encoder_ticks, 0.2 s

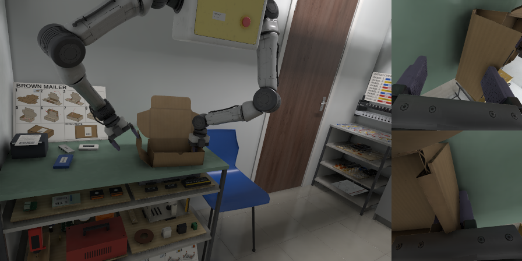R joints -27 3 -35 89 -13 -65 43, 113 -50 845, 0 1 -100, -7 -100 -1, 12. L joints -24 53 -36 98 81 -37 -5, 138 296 918, -4 -58 -81, -6 -81 58, 89. Torso joints 669. Base. Camera -872 464 1332, 85 -42 -31, -40 -91 13
1746,2081,1651,3058,1895,1305,2534,12,1771,2656,1636,3165,2968,1626,1987,89,669,0,0,2048

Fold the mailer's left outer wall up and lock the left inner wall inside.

1750,2078,1651,3041,1890,1313,2538,12,1780,2621,1617,3191,2939,1620,2020,94,668,0,0,2048
